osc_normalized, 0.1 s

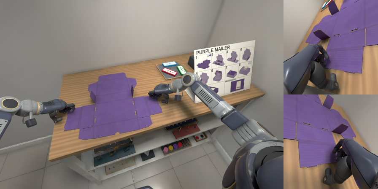R 563 -218 11, 7 10 -99, 57 81 12, 30, tips 16 16 107, 16 78 108, 6 44 74, -10 40 66, -21 39 59. L 566 288 12, 7 -10 -99, -57 81 -13, 29, tips 16 -16 107, 16 -78 108, 6 -43 74, -10 -40 66, -21 -39 60. Base. Head -13 46. Camera 112 -18 571, 67 -15 -72, -22 -98 0

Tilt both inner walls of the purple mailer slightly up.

[0.004, 0.019, -0.018, 0.000, 0.000, 0.000, 0.37, 0.000, 0.000, 0.000, 0.000, 0.000, 0.000, 0.000, 0.000, 0.000, 0.000, 0.000, 0.000, 0.000, 0.000, 0.000, 0.000, -0.019, -0.016, 0.000, 0.000, 0.000, 0.37, 0.000, 0.000, 0.000, 0.000, 0.000, 0.000, 0.000, 0.000, 0.000, 0.000, 0.000, 0.000, 0.000, 0.000, 0.000, 0.000, 0.000, 0.000, 0.000, 0.000]
